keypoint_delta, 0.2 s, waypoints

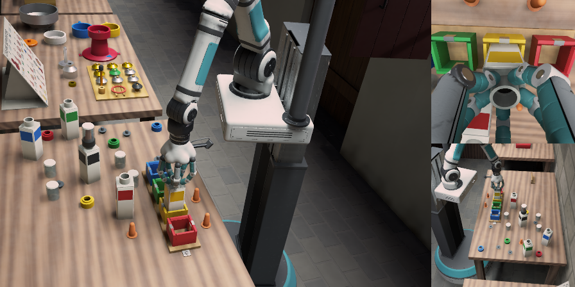R -20 927 1139, 0 100 0, -54 0 -84, 27, tips 0 -19 146, 21 -6 146, 14 19 147, -13 18 147, -19 -6 146. Base. Camera 1093, 6 56 82, 99 -11 0

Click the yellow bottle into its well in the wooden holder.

R501514502492500485507500510t500524485i469509478m479472477r520473478l529509479
